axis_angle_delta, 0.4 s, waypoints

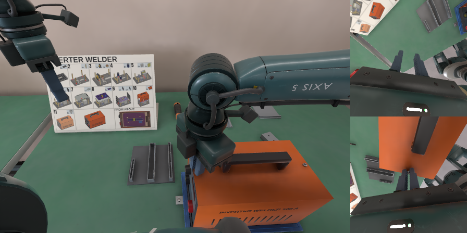R 313 38 978, 0 0 -100, -67 -74 0, 8. L 329 369 1097, -1 0 -100, -50 -87 0, 30. Base. Head 17 41. Camera 110 25 1296, 72 23 -66, 30 -95 0

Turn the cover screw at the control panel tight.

right position: 0.0 0.0 0.1; rotation: -0.01 0.02 -1.00 16.8; gripper: 2.3
left position: 0.0 0.0 0.0
base: 0.0 0.0 0.0
